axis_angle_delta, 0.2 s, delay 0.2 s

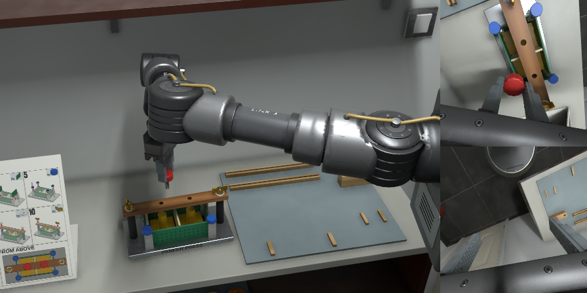R 382 -62 450, 0 0 -100, 0 100 0, 110. L 400 684 176, 0 0 -100, -94 33 0, 31. Base. Camera -712 527 1066, 81 2 -59, 1 -100 -1

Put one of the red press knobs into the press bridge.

right position: 0.0 0.0 0.0
left position: -4.3 1.3 -0.1; rotation: 0.03 0.00 1.00 10.9; gripper: 0.0
